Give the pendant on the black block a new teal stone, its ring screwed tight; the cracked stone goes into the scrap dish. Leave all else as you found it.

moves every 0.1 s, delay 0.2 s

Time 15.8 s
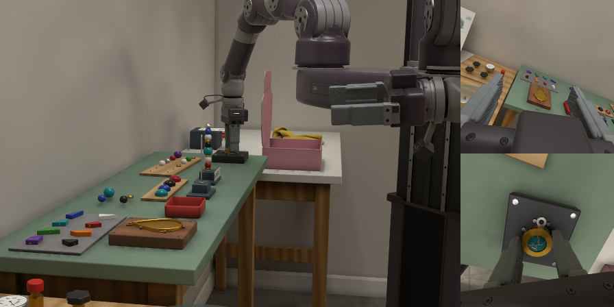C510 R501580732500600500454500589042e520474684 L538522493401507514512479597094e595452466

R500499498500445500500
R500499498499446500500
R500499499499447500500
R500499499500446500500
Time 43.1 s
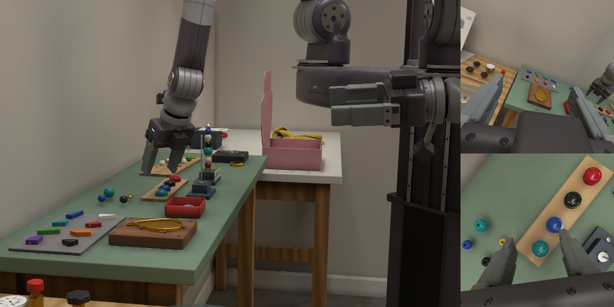C510 R459572607472589535578500562060e495454593 L538522492401507514512479597094e595452466

R500509500500500500482
R501519499
R501521499
R501518499
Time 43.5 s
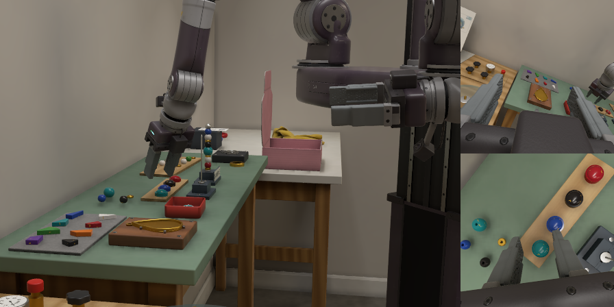C510 R459576607472589536578500562042e494458592 L538522492401507514512479597094e595452466

R501513500
R501509501
hold
hold
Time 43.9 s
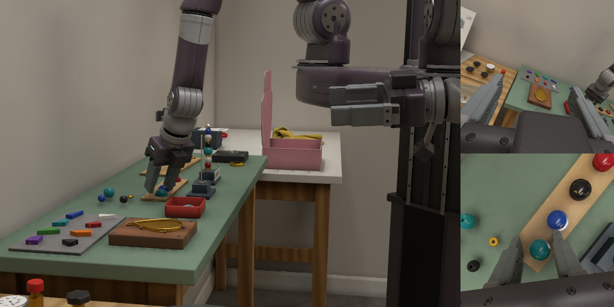C510 R459583606472589536578500562042e493464591 L538522492401507514512479597094e595452466

hold
R501500500500500500482
hold
hold
hold
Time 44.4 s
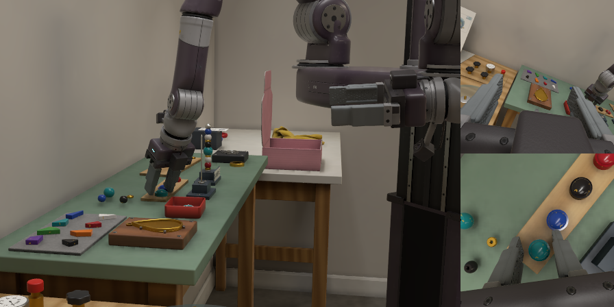C510 R459583606472589536578500562029e493464591 L538522492401507514512479597094e595452466

hold
R500499501500500500494
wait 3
R501489501
R502476502
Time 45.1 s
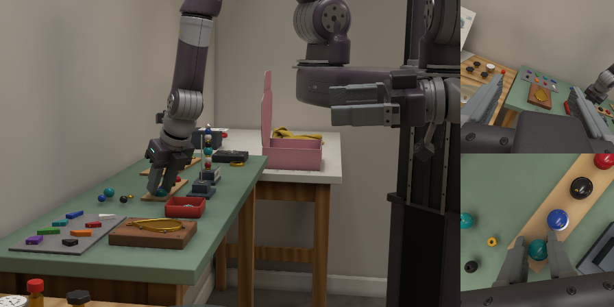C510 R459583606472589536578500562028e493464591 L538522492401507514512479597094e595452466

R503464507
R505456512500501500500
R507451519500504500500
R509451525501507499500
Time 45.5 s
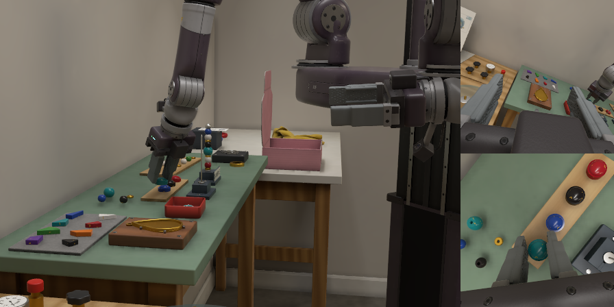C510 R459572608471589535578500562028e497451594 L537522492401507514512479597094e595452466

R509452529501508499500
R510454532501508499500
R513459537501508499500
R515466543501509500500
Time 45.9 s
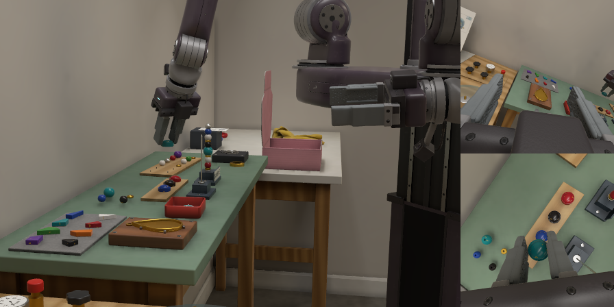C510 R463551618475589537583501555028e504433603 L538522492401507514512479597094e595452466

R517477549501509500500
R518487553501508499500
R518494555501508499500
R518498555501508500500
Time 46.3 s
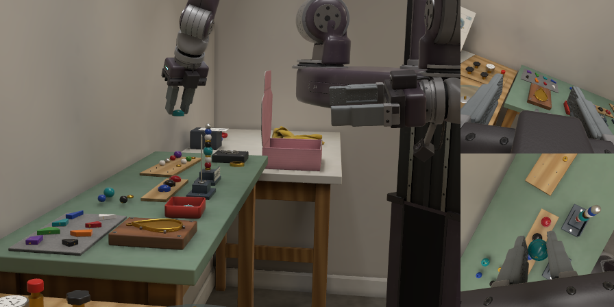C510 R469538636479589540589501545028e512424614 L538522492401506514512479597094e595452466

R518499556501508500500
R518499555501508500500
R519499555501508500500
R519499555501508500500
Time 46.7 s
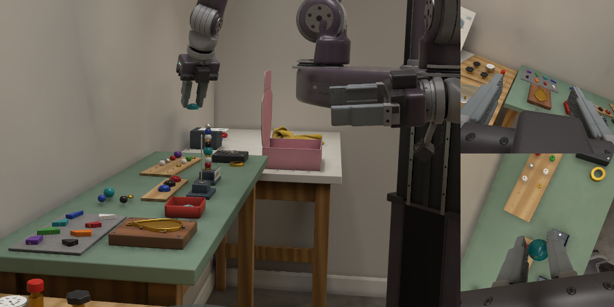C510 R476538660484589542594500534028e515424626 L538522493401507514512479597094e595452466

R519499555501508500500
R519499555501508499500
R518498555501508499500
R518499555501508500500
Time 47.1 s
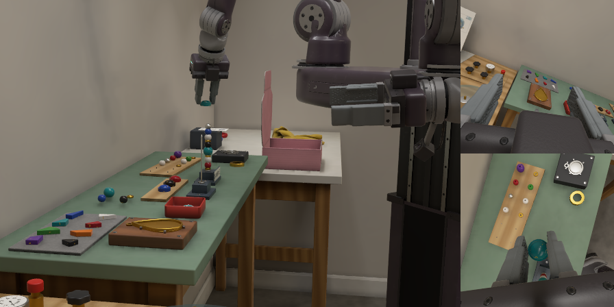C510 R484538683489589543597501524028e517425639 L538522493401507514512479597094e595452466

R518503554501508500500
R518508552501508500500
R517518549501508500500
R515528545501508500500
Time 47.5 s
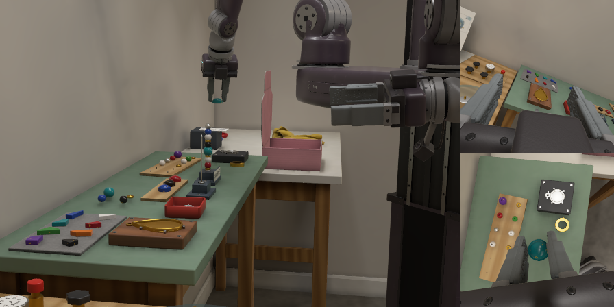C510 R492539706494590544599500512028e518429653 L538522493401507514512479597094e595452466

R512537538501507499500
R511542532501507500500
R509542527501505500500
R508540523
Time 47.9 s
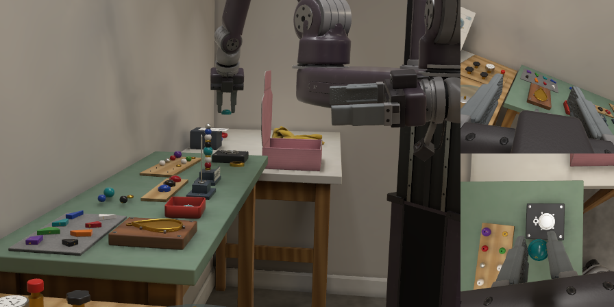C510 R498553724500590544600500501028e517444667 L538522493401507514512479597094e595452466

R506534518501501500500
R505529513
R503522508
R501516503
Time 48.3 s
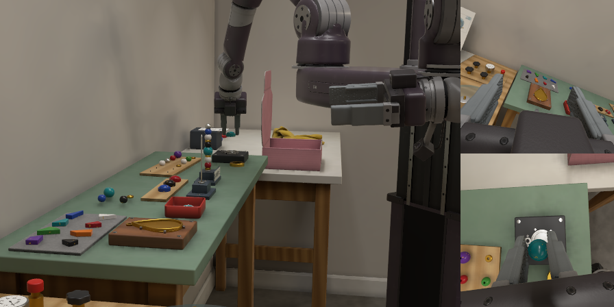C510 R501570733502589545600500497028e517459675 L538522493401507514512479597094e595452466

R501509500
hold
hold
hold
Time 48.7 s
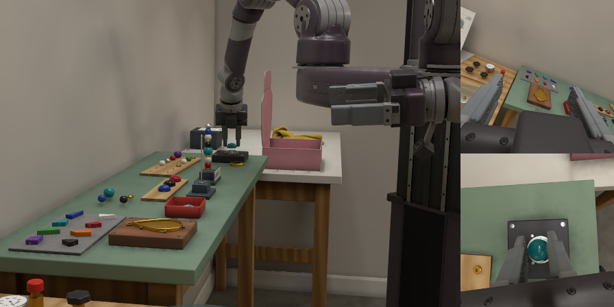C510 R501576734501589545600500497028e517464676 L538522493401507514512479597094e595452466

hold
R500499499
R500498498
hold
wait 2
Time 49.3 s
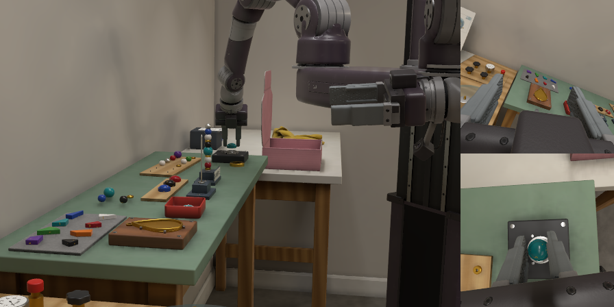C510 R501575734501589545600500497028e517464675 L538522493401507514512479597094e595452466

R501500499
R501501498
R502502498
R502503498
R501503499
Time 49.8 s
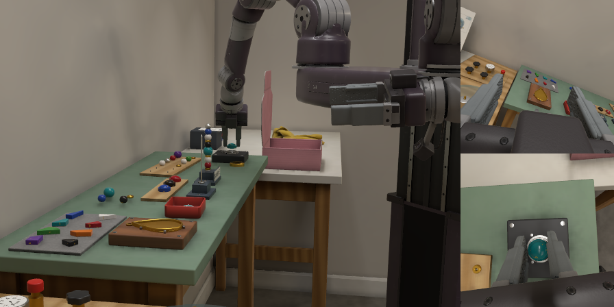C510 R501576734501589545600500497028e517464675 L538522493401507514512479597094e595452466

R500503500
R500504500
R500504499
R500504499
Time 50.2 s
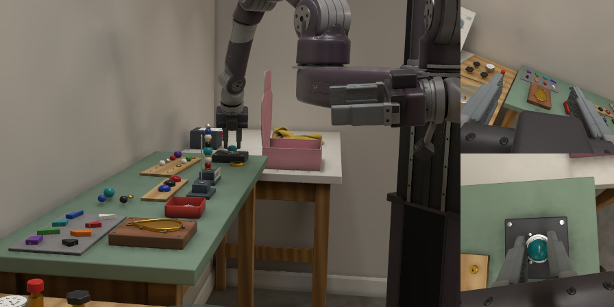C510 R502578733502589545600500497028e517466675 L538522493401507514512479597094e595452466

hold
R501499499
hold
hold
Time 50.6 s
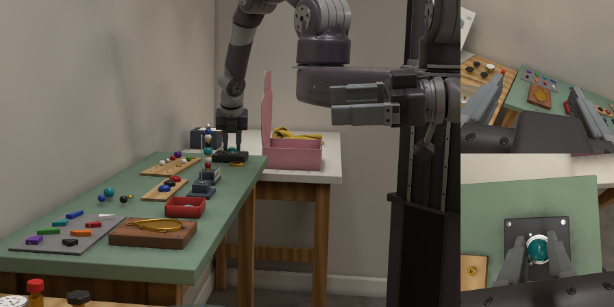C510 R501579733501589545600500497028e517467675 L538522493401507514512479597094e595452466

hold
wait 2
R500499499500500500513
hold
R501499499
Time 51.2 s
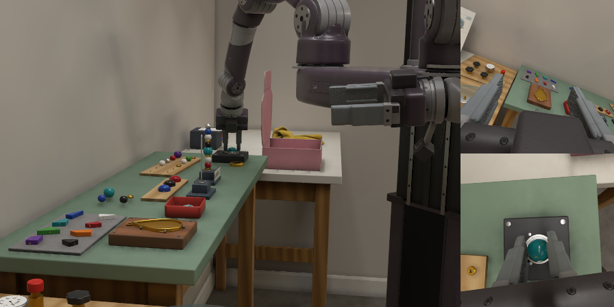C510 R502579733501589545600500497028e517467675 L538522493401507514512479597094e595452466

hold
R501497500
R500491499498499500500
R500484497495498500530
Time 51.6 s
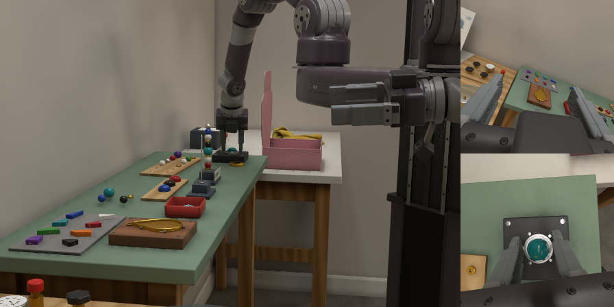C510 R502579733502589545600500497041e517466675 L538522493401507514512479597094e595452466

R502483491491496499500
R503486484488495498500
R504492477486495499500
R505500471485494499500
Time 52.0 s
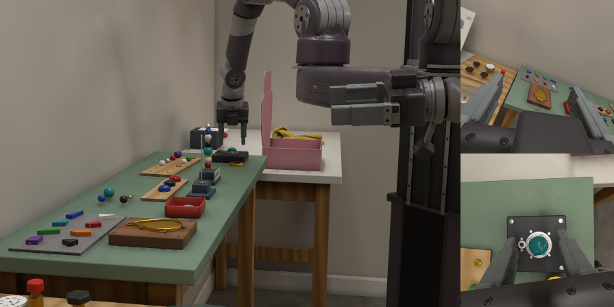C510 R502573731500593537600499502071e517457679 L538522493401507514512479597094e595452466

R505505469484494499500
R505507468484494499500
R504507470485494500500
R503506474486494500500
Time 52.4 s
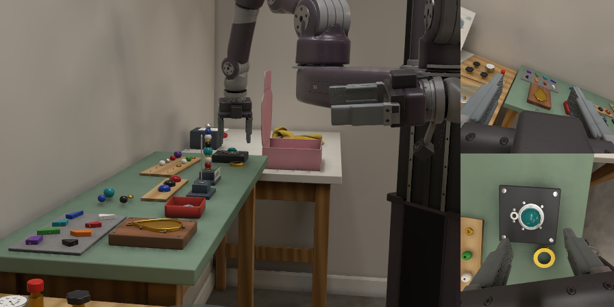C510 R504573720500599517599498510071e518454679 L538522493401507514512479597094e595452466

R502504483491496500500
R501501492496499500500
hold
hold
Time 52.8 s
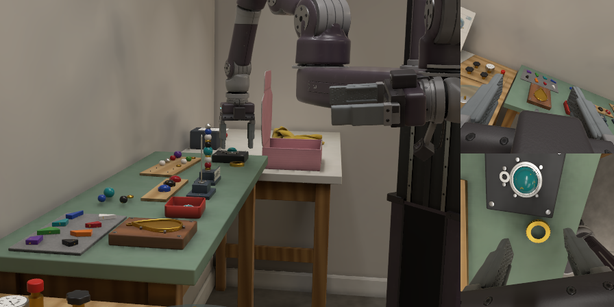C510 R505575711500600501599500517071e518456680 L538522493401507514512479597094e595452466

R501501499500500500482
R501511499
R501520499
R501522499
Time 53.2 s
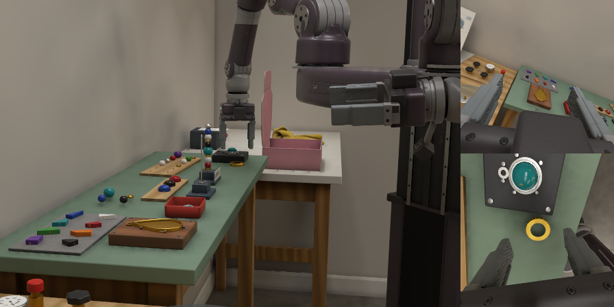C510 R505576711500600500599500517053e518457681 L538522493401507514512479597094e595452466

R501519500
R501515500
R501510499
R500505499
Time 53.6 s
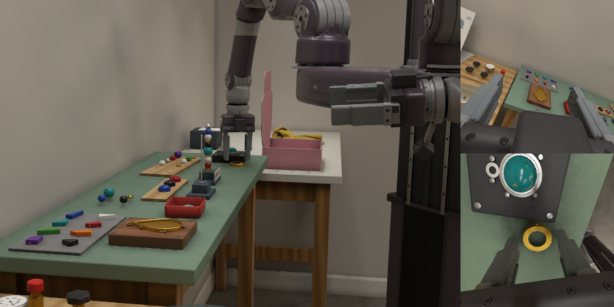C510 R505585711500600500599500517053e517465683 L538522493401507514512479597094e595452466

hold
hold
R501499499500500500460
R501499499500500500460
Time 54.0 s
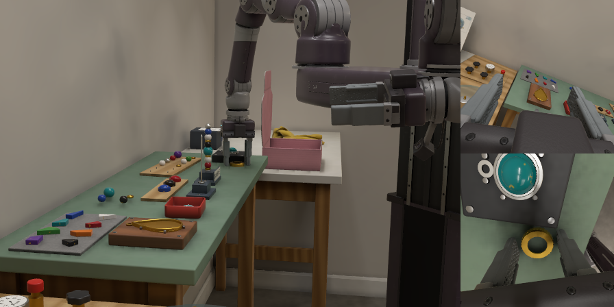C510 R505587711500600500599500517053e517466683 L538522493401507514512479597094e595452466

R500499499500500500460
R500499500500500500490
R500499500500500500490
R501499499500500500490
hold
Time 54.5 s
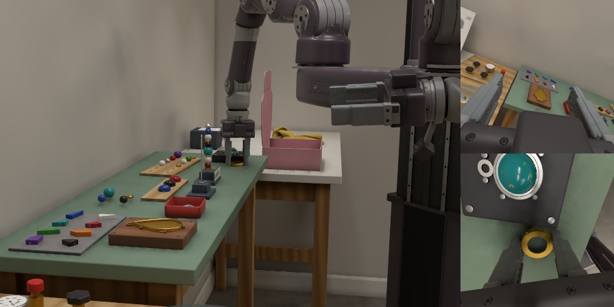C510 R505587711500600500599500517041e517466683 L538522493401507514512479597094e595452466

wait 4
R500488500
R500476501
R499466508
R498463517500501500500
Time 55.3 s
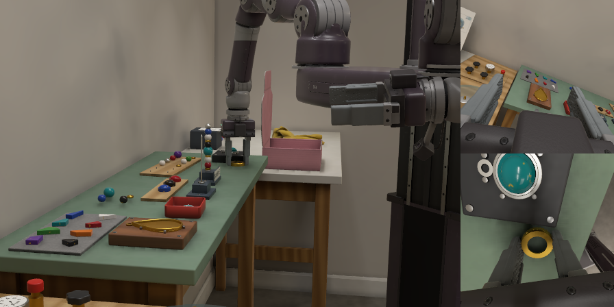C510 R505584711500600500599500517041e518462682 L538522493401507514512479597094e595452466

R495473529500502500500
R493489538500502499500
R493500536500502499500
R494504530500502500500
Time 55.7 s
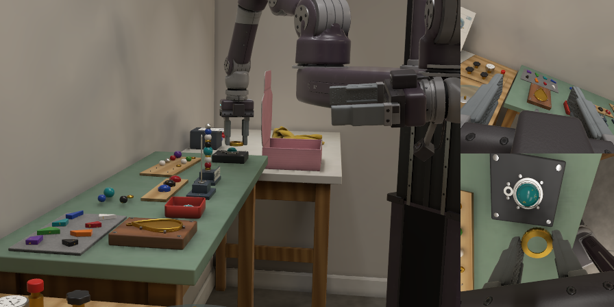C510 R504572720500600500599500515041e520460682 L538522493401507514512479597094e595452466

R497508518
R499510507
R500506502
hold
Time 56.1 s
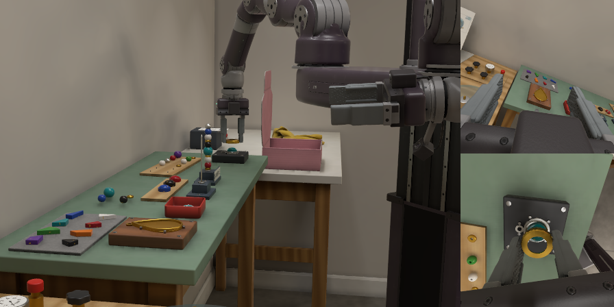C510 R501575731500600499599500513041e520469685 L538522493401507514512479597094e595452466

hold
hold
R500503498
R500506498
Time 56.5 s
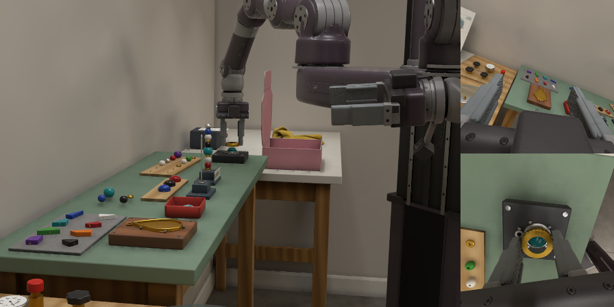C510 R501576732500600500599500513041e520470685 L538522493401507514512479597094e595452466

R500507499
R501506499
R501504498
R500502499501502500500
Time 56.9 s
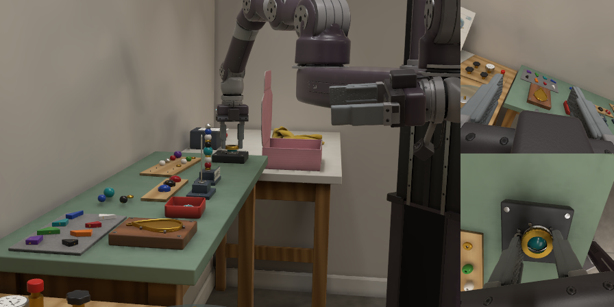C510 R501579731500600499599500513041e520472686 L538522493401507514512479597094e595452466

R500501499501508500500
R501500499500516500500
R501499500500525500500
R501499501500534500500
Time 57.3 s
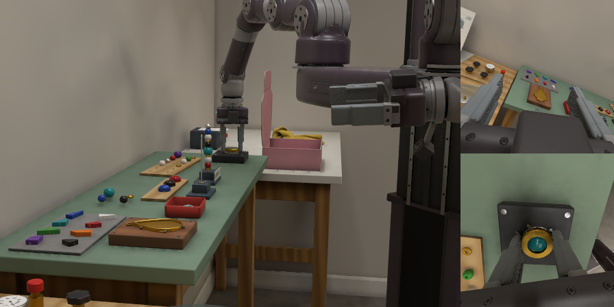C510 R501580731500600500600500501041e520473686 L538522493401507514512479597094e595452466

R501499501500543500500
R500499500501551500500
R500499500501554500500
R500499500500555500500
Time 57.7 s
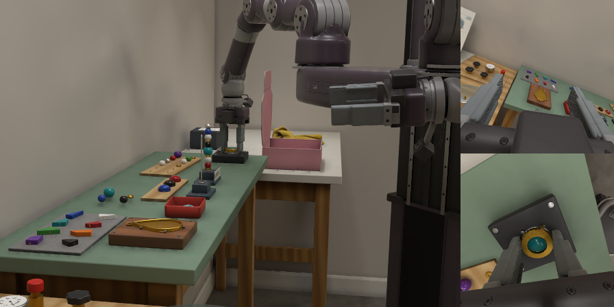C510 R501580731500600500582500442041e520473686 L538522493401507514512479597094e595452466

R500499500500554500500
R501499499500555500500
R501499499500555500500
R500499500500554500500
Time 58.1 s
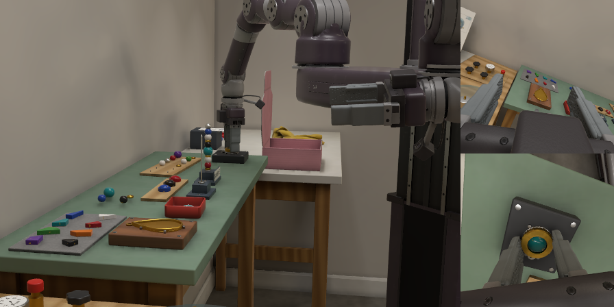C510 R501580731500600500512500401041e520473686 L538522493401507514512479597094e595452466

R500499500500554500500
R500499500501555500500
R501499499501555500500
R501499499500555500500
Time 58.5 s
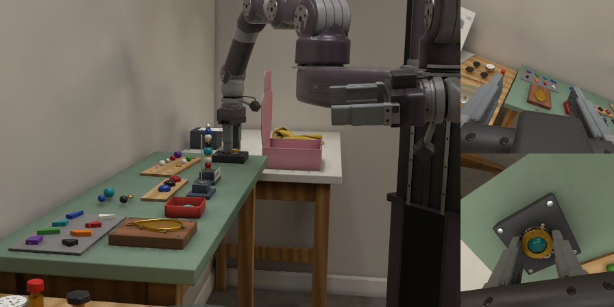C510 R501580731500600500436500423041e520473686 L538522493401507514512479597094e595452466

R500499500500555500500
R500499500500554500500
R500499500501554500500
R500500500501555500500
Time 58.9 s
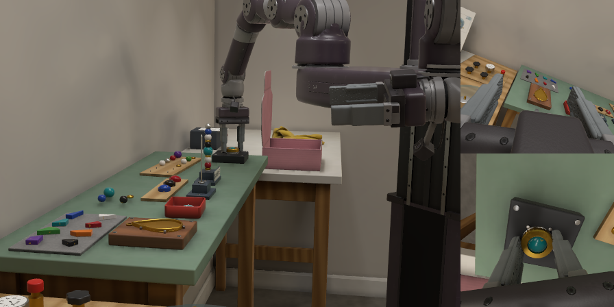C510 R501580731500600500400500494041e520473686 L538522493401507514512479597094e595452466

R500499500500555500500
R501499500500554500500
R501500500501554500500
R501500500501555500500
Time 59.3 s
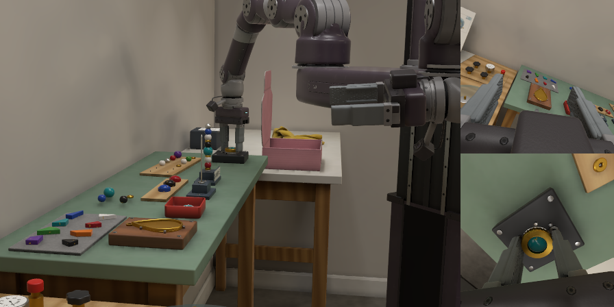C510 R501580731500600499428501569041e520473686 L538522493401507514512479597094e595452466

R501499499501554500500
R500499499501555500500
R500499500500555500500
R500499500500555500500
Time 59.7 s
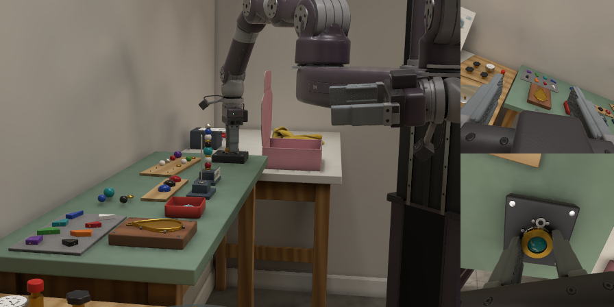C510 R501580731500600500502500600041e520473685 L538522493401507514512479597094e595452466

R500499500501554500500
R500499500501551500500
R501499500500532500500
R501499500500511500500
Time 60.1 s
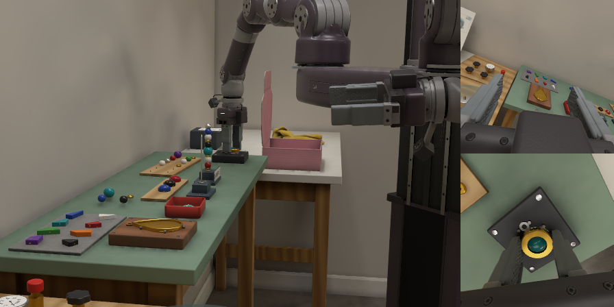C510 R501580731500600500573500568041e520473685 L538522493401507514512479597094e595452466

hold
hold
R500499499500500500510
R500499499500497500500
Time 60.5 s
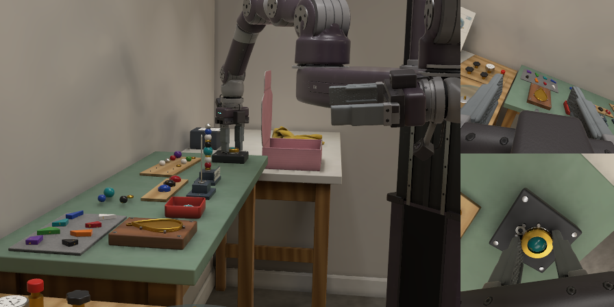C510 R501580731500600500580500561041e520473686 L538522493401507514512479597094e595452466

R501499500500478500500
R501499499500458500500
R500499499500448500500
R500499499500446500500
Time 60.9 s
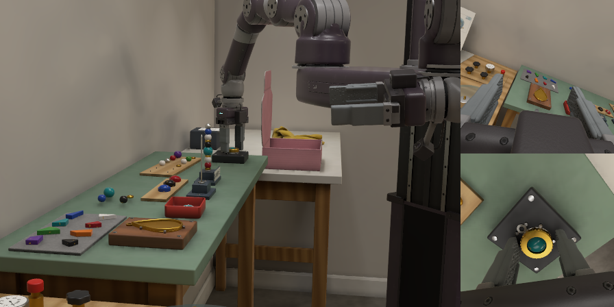C510 R502580732500600500556500583051e520473686 L538522493401507514512479597094e595452466

R501499499500445500500
R501499499500446500500
R501499499500446500500
R500499499499446500500
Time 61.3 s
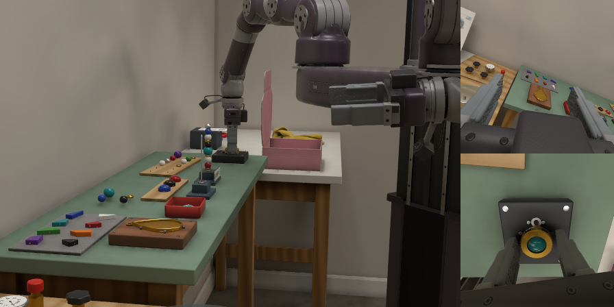C510 R501580732500600500478500598051e520473685 L538522493401507514512479597094e595452466

R500499499499445500500
R500499499500446500500
R500499499500447500500
R501499499499445500500
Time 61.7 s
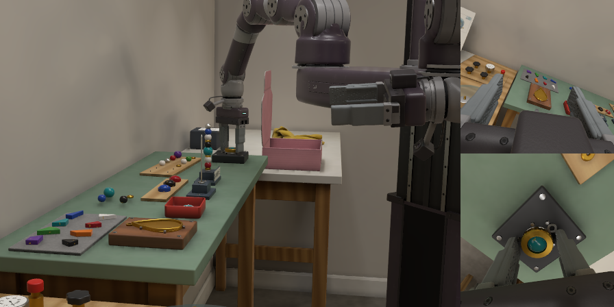C510 R501580732500600500414500551051e520473685 L538522493401507514512479597094e595452466

R501499499499445500500
R500499499500446500500
R500498500500446500500
R500498499500446500500
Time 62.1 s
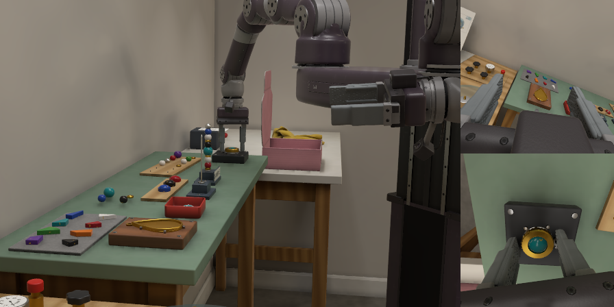C510 R501580732500600500404500472051e520473685 L538522493401507514512479597094e595452466

R501499499500446500500
R501499499500446500500
R500499500500446500500
R500499499500446500500
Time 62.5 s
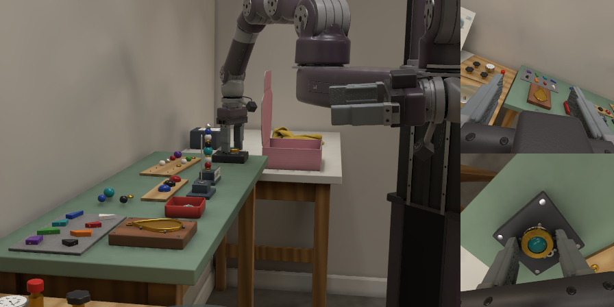C510 R501580732500600500455500411051e520473685 L538522493401507514512479597094e595452466

R501499499499447500500
R501499499499446500500
R500499499500446500500
R500499499500449500460
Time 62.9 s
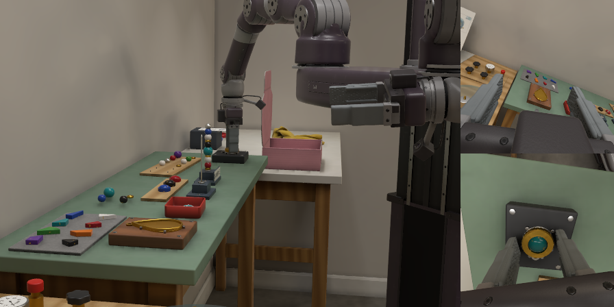C510 R502580732500600499534499406051e520474685 L538522493401507514512479597094e595452466

R500499499500469500460
R500499499501492500460
R500499499501520500490
R500499499500543500490
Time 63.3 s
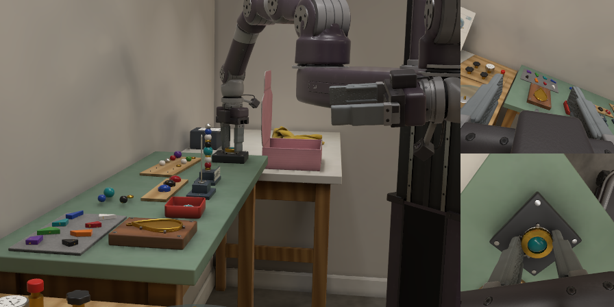C510 R501580732500600500573500432042e520473685 L538522493401507514512479597094e595452466

R501499500500553500490
R501499500501554500500
R501499500501555500500
R500499500500554500500
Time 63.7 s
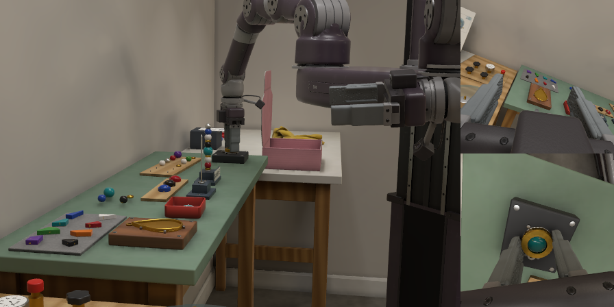C510 R501580731500600500510500401042e520473685 L538522493401507514512479597094e595452466

R500499500500554500500
R500499500501554500500
R500500500501554500500
R500500500501554500500
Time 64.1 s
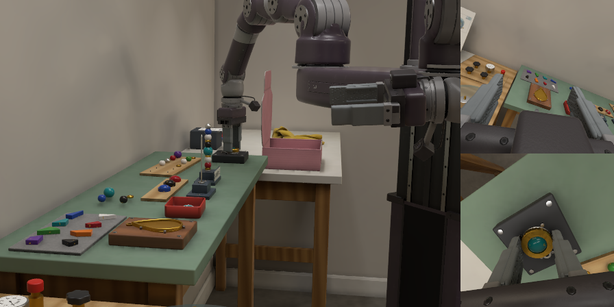C510 R501580731500600500434500425042e520474685 L538522493401507514512479597094e595452466

R500500500500554500500
R501500500500554500500
R501500500501555500500
R501500500501555500500
